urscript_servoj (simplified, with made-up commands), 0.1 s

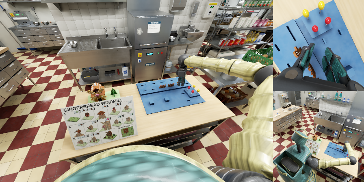R joints 102 57 62 83 93 86 -27, 782 -539 954, -16 -18 -97, -77 64 0, 36. Torso joints 715. Base. Head -8 45. Camera 131 -12 1566, 70 -10 -71, -14 -99 0
servoj([1.7870, 0.9931, 1.0752, 1.4403, 1.6234, 1.4951, -0.4684])
rq_move(173)
set_torso([0.715])
set_base([0.000, 0.000, 0.0000])
set_head([-0.1363, 0.7884])

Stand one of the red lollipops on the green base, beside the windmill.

servoj([1.7881, 1.0240, 1.0598, 1.4035, 1.6112, 1.4813, -0.5324])
set_base([0.000, 0.000, -0.0001])
set_head([-0.1378, 0.7884])
